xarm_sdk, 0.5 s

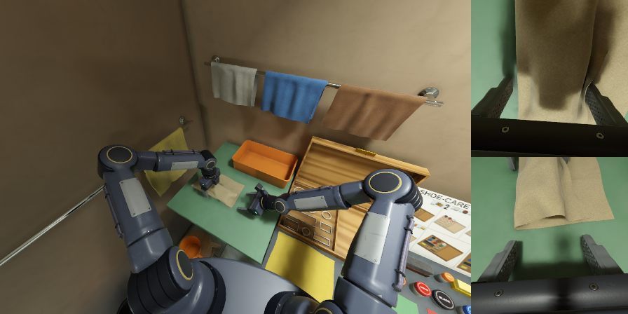R 443 80 27, 20 74 -64, 96 -26 0, 80. L 480 265 17, 1 0 -100, 96 -27 1, 91. Base. Head 15 45. Camera 52 22 735, 68 18 -71, 26 -97 0
right.set_servo_cartesian([442.7, 79.6, 26.8, 179.7, -50.4, 75.0])
right.set_gripper_position(621)
left.set_servo_cartesian([480.3, 265.1, 17.1, 179.7, 0.0, 74.6])
left.set_gripper_position(706)
base.move(0.0, 0.0, 0.0)
head.move(14.9, 45.1)

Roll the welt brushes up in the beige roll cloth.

right.set_servo_cartesian([442.7, 79.5, 26.8, 179.7, -50.4, 75.0])
left.set_servo_cartesian([474.8, 266.6, 16.4, 179.7, 0.0, 74.6])
left.set_gripper_position(660)
base.move(-0.1, -0.2, 0.0)
head.move(15.1, 45.0)
